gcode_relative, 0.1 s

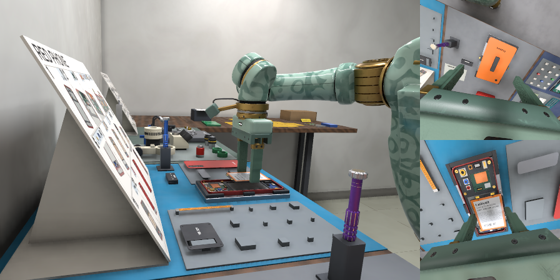R 469 -271 41, -1 0 -100, -15 -99 0, 62. L 535 224 234, 0 0 -100, 0 100 0, 110. Base. Camera 807 268 221, -40 -90 -18, -91 40 5

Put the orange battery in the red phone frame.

T1 G91 G1 X0.6 Y1.1 Z-0.7 A0.0 B0.0 C0.0 S59.1
